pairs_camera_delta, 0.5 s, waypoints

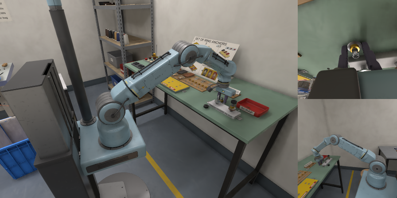R 435 -1 987, 3 86 51, 54 42 -73, 33. Base. Camera 1386, -3 -86 -52

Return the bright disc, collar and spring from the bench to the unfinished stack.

position x=+0 y=-9 z=-5 grip=-5 | base forward=+0 left=+0 turn_left=+0.0
